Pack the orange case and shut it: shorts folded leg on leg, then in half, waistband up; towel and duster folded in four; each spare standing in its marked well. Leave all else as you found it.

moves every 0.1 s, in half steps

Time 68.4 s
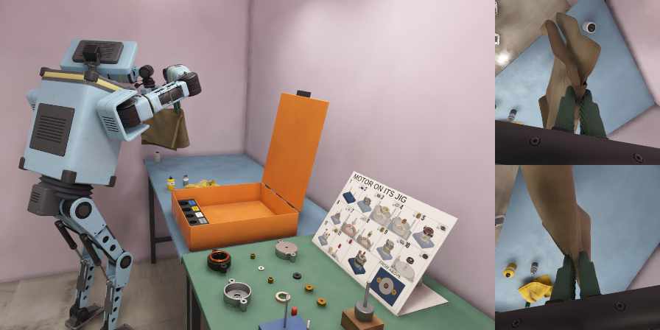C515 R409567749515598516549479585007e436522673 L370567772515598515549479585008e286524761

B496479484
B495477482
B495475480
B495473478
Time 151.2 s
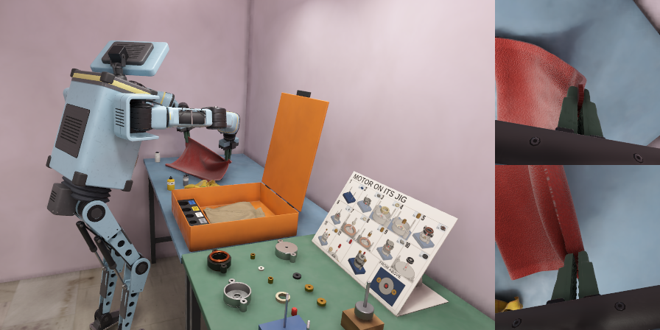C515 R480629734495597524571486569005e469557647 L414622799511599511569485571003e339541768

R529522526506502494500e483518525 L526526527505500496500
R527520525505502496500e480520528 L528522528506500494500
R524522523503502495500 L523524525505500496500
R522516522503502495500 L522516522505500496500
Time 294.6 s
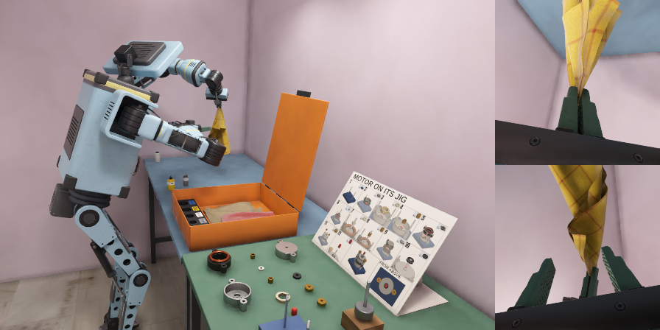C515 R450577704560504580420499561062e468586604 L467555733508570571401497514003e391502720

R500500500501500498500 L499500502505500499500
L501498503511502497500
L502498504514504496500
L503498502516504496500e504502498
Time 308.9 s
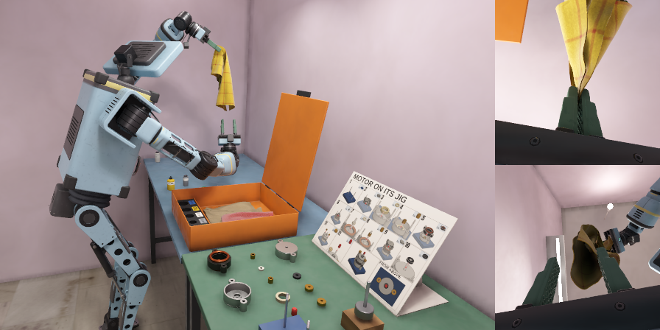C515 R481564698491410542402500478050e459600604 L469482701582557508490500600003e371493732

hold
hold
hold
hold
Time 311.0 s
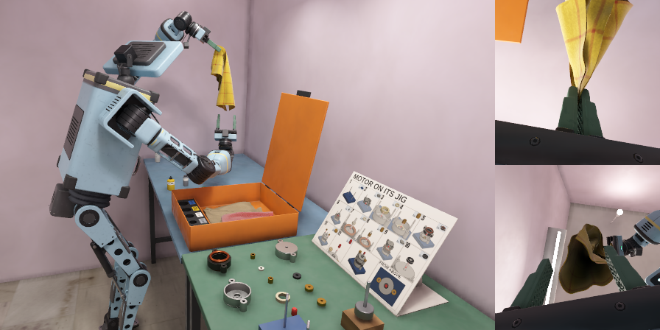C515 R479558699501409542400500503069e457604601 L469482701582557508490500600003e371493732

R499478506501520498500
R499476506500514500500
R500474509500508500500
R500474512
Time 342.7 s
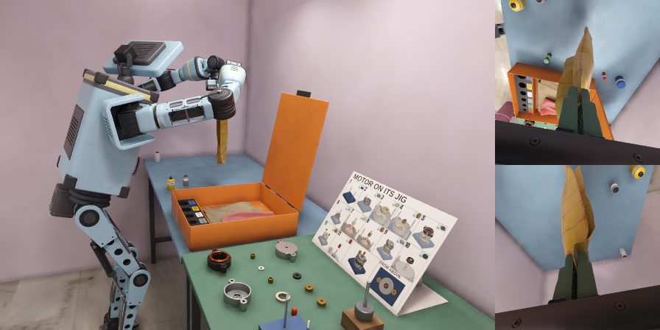C515 R476550678484588544406500465003e479533584 L468550699510596474594500535003e393522735

hold
hold
hold
hold
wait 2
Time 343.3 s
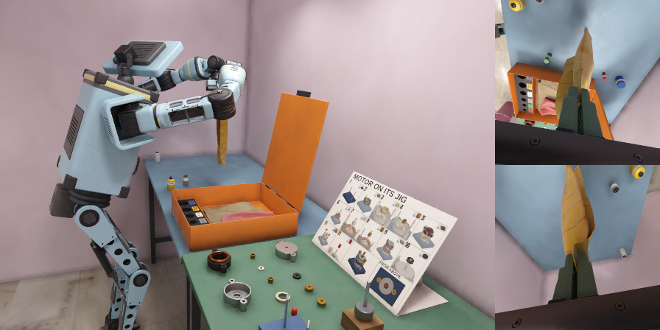C515 R476550678484588544406500465003e479533584 L468550699510596474594500535003e393522735

B500497496
B500491488
B500485478
B499479469
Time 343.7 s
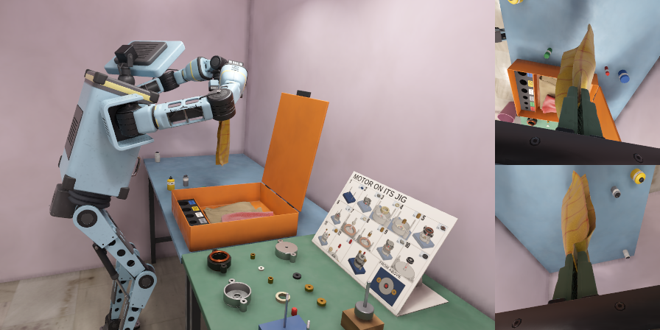C515 R479550672485588544405501468003e479533577 L472550694510596474595499532003e399522731

B499473461
B498469455
B498467452
B498465450
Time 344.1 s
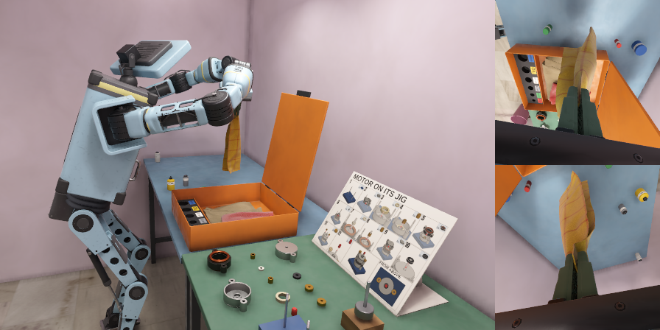C515 R492550639492588546402500482003e477533549 L487550661505596473598500518003e418522713

B498466450
B498467452
B499470456
B499474462
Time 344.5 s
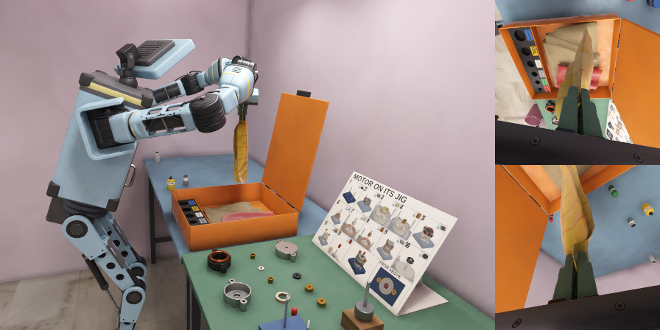C515 R498550607499588547400500496003e471533520 L497550630501596473600500504003e436522690

B499479469
B499485478
B500491487
R500500504
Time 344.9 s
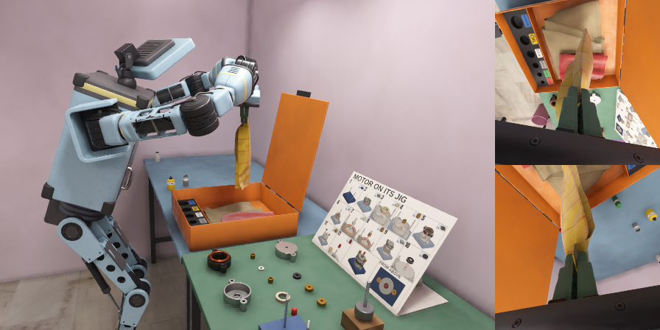C515 R500550593501588547400501502003e467533506 L500550616500596473600500498003e444522678

hold
hold
hold
hold
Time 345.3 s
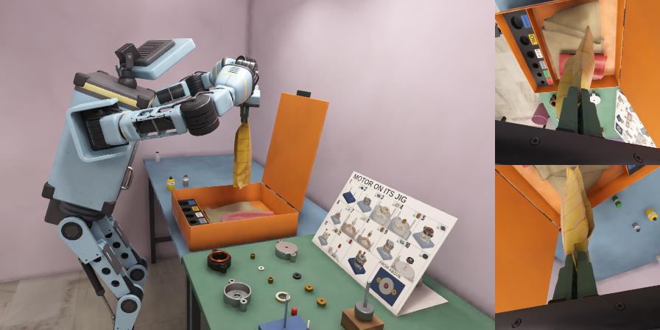C515 R500550594501588547400500502003e467533506 L500550617500596472600500498003e444522678

hold
hold
hold
hold
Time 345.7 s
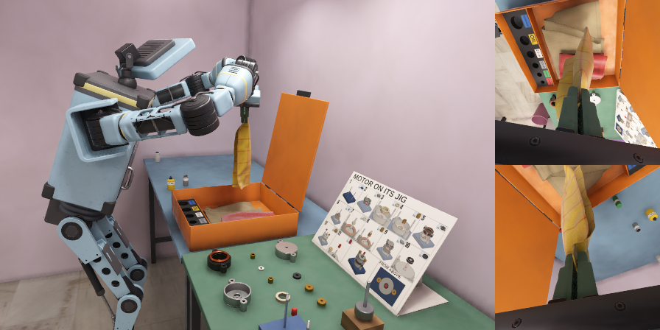C515 R500550594501588547400500502003e467533506 L500550617500596472600500498003e444522678

hold
hold
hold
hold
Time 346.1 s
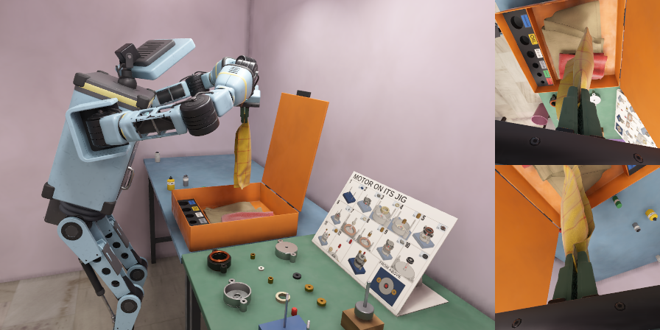C515 R500550594501588547400500502003e467533506 L500550617500596472600500498003e444522678

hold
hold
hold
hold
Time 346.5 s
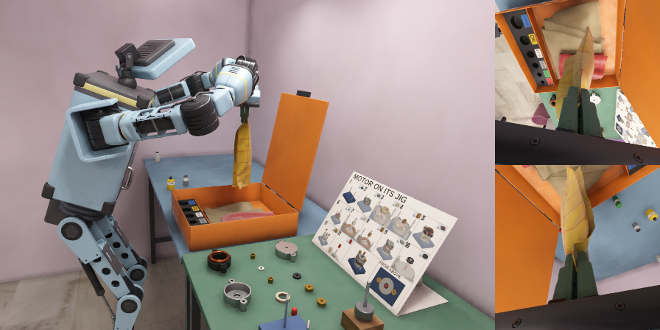C515 R500550594501588547400500502003e467533506 L500550617500596472600500498003e444522678

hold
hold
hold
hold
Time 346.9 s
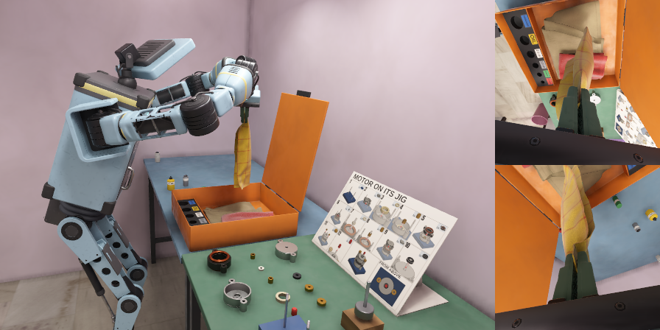C515 R500550594501588547400500502003e467533506 L500550617500596472600500498003e444522678

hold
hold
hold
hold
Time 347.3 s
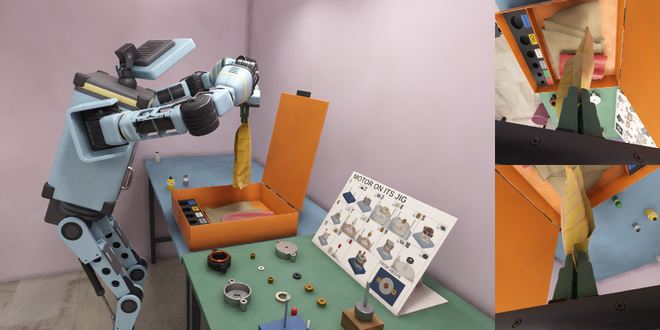C515 R500550594501588547400500502003e467533506 L500550617500596472600500498003e444522678

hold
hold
R497502498498498499500 L494504499500498500500
R492506498498496499500 L489506496498496499500
R487512495496494500500 L482510495496494500500
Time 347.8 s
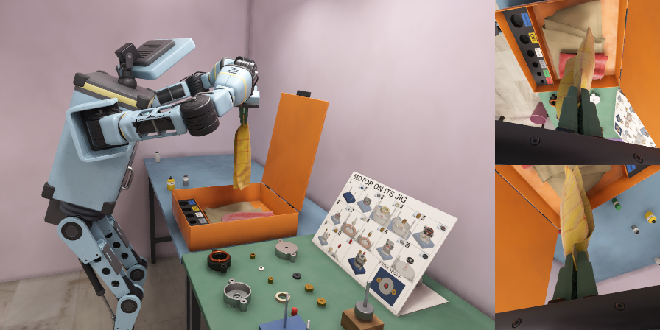C515 R499551594501589546400501500003e467533505 L499551616501596472600499500003e444523679

R482516495496492500500 L476514493496492500500
R479518493493490500500 L470520492494490499500
R475520491491488500500 L468520491493490500500
R475520491491488500500 L467520490493488500500
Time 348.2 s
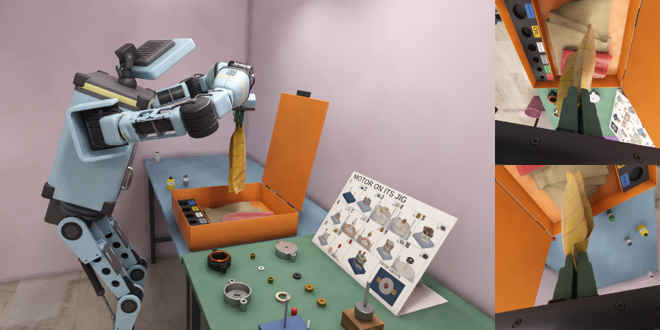C515 R494555592498591541400501492003e467534504 L492555615504595468600499508003e442525686

R475522491491488500500 L465520489493488500500
R475522491491488500500 L465520489494488499500
R475520491492488498500 L467520490494488499500e485504531
R475520491494488499500 L467520490493488500500
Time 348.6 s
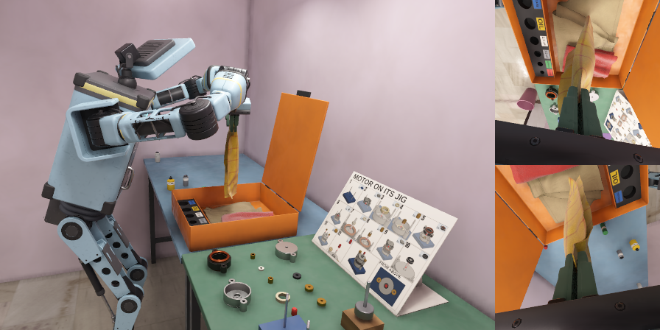C515 R489559590496593535401502483003e466535503 L485559612508593464598498517003e439527693

R475520491493486500500 L467520490493488500500
R475522491491486500500 L467522490494488499500
R475520491491488500500 L467520490492488498500
R475520491491488500500 L467522490493488500500
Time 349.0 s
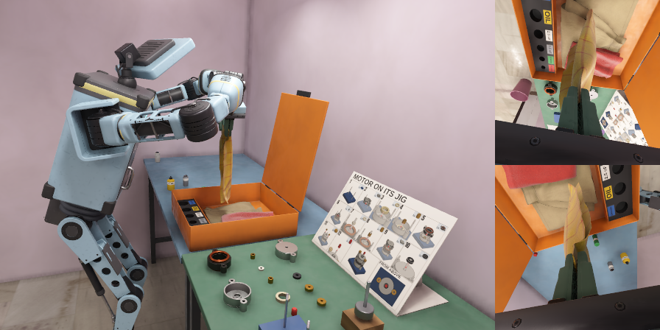C515 R483564588493595529404501474003e466537502 L477564610512591459596499527003e437529698

R475520491494488499500 L467522490493488500500
R477518492494488499500 L469518489494490499500
R482516492494490499500 L474516492496492500500
R484512496496492500500e498494499 L480512495496494500500e492496509
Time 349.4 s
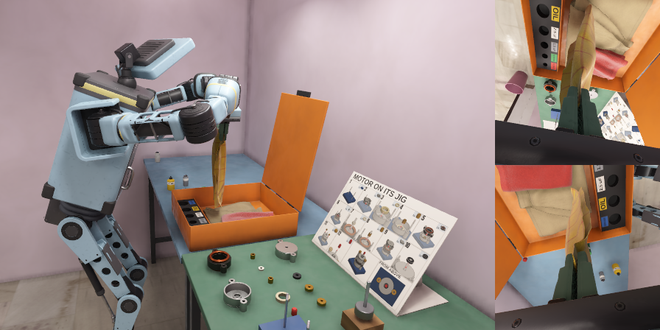C515 R479568586492597524406501466003e466538501 L471568608515589457594500533003e435531702

R490508497496496500500 L486508497497494501500
R497504498497498501500
R498502499 L498502499
hold
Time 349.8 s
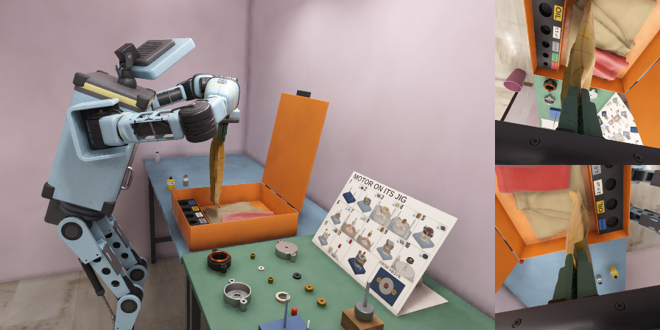C515 R478569586491597522406500465003e466537501 L470568607516589456594501535003e434530702

hold
hold
hold
hold
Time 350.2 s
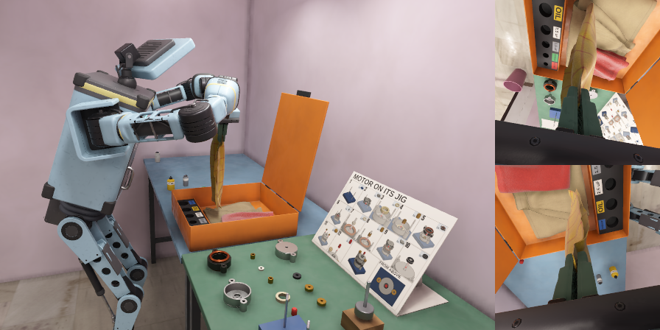C515 R478568586491597522406500465003e466537501 L470568607516589456594500535003e434530702

hold
hold
hold
hold
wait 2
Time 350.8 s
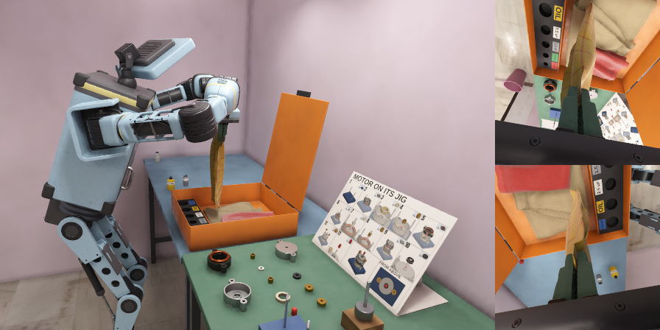C515 R478568586491597522406500465003e466537501 L470568607516589456594501535003e434530702

hold
hold
hold
R500504500 L499504502
R497510501 L496510502498500499500
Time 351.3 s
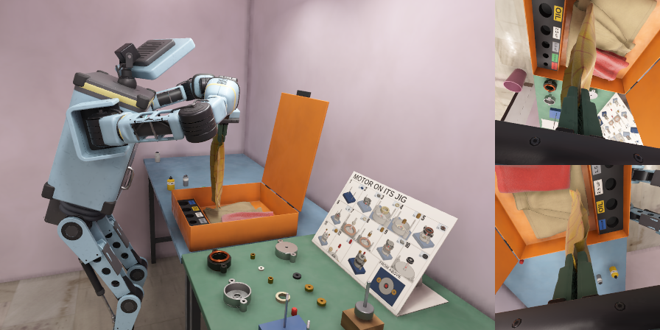C515 R478569586491597522406500465003e466537501 L470569608516588456594500535003e434531702

R497518501 L495518504
R497522501501500498500 L494522506
R497524501 L496524507
R497526501 L497526505
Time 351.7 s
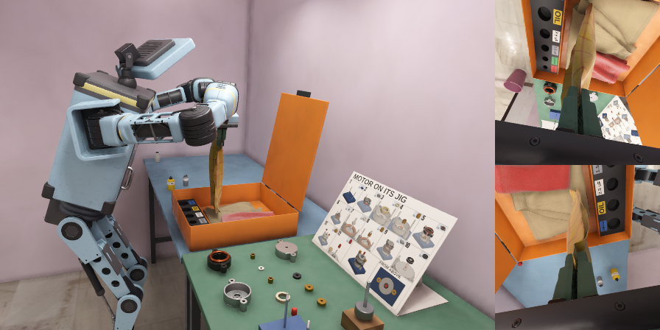C515 R477574586492597523406500465003e466540500 L468574609516588456594500535003e433533704

R502526501 L501526505
R508524502 L507524504
R516522504 L515522506501500498500
R522522506 L520522509
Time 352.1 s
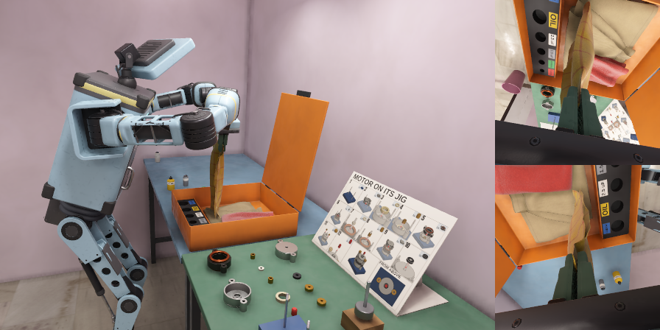C515 R479579587492597523406500465003e467543501 L471579610517588456594500535003e434536705

R526522508 L524522511
R527520509 L526520510
R526520508 L526520510
R524520507 L524520511
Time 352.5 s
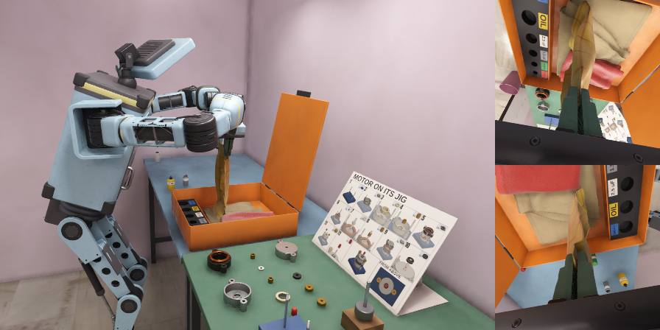C515 R485584589492597523406500465003e468545503 L476584612517588456594500535003e434540705

R521520507 L522520510
R521520507 L522520510
R522520506 L520520509e502508501
R522520506e503504511 L523520508e502506501
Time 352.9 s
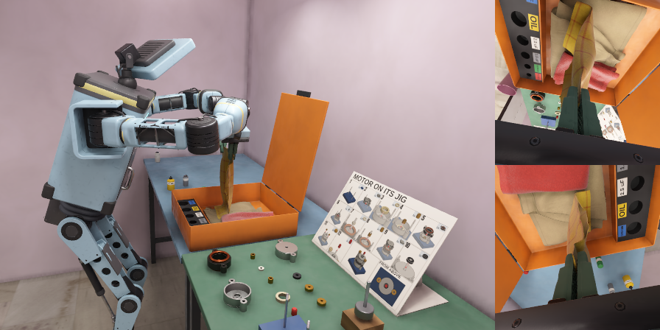C515 R489588591492597523406500465003e469548506 L480588614517588456594500535003e435542705

R524520507 L523520508e501506498
R523518508 L522518510e501510498
R521522507 L520522509e503514499
R524520507 L523520508
